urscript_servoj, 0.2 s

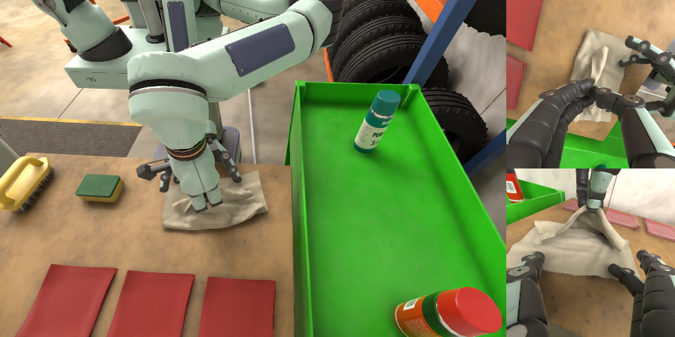R joints -85 83 -30 109 66 -43 101, 530 261 824, 87 22 -43, 29 -95 10, 137, tips 0 -92 176, 15 91 178, -15 43 178. L joints 47 69 81 89 143 -119 -70, 612 297 897, -10 -6 -99, -86 -49 12, 0, tips 0 7 176, 15 -5 179, -15 -4 178. Torso joints 491. Camera 872 433 1345, -60 -6 -80, -8 100 -2
servoj([-1.4819, 1.4463, -0.5316, 1.8954, 1.1518, -0.7565, 1.7657]) # right
rq_move(26) # right
set_thumb([0.000, -0.092, 0.176]) # right
set_index([0.015, 0.091, 0.178]) # right
set_middle([-0.015, 0.043, 0.178]) # right
servoj([0.8224, 1.2048, 1.4091, 1.5561, 2.4944, -2.0848, -1.2192]) # left
rq_move(255) # left
set_thumb([0.000, 0.007, 0.176]) # left
set_index([0.015, -0.005, 0.179]) # left
set_middle([-0.015, -0.004, 0.178]) # left
set_torso([0.491])

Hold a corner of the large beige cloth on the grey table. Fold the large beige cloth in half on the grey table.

servoj([-1.4862, 1.4551, -0.5346, 1.8888, 1.1625, -0.7432, 1.7408]) # right
rq_move(54) # right
set_index([0.015, 0.090, 0.178]) # right
set_middle([-0.015, 0.031, 0.179]) # right
servoj([0.7878, 1.1948, 1.4045, 1.4915, 2.5326, -2.1222, -1.2721]) # left
set_thumb([0.000, -0.021, 0.160]) # left
set_index([0.015, 0.019, 0.166]) # left
set_middle([-0.015, 0.018, 0.166]) # left
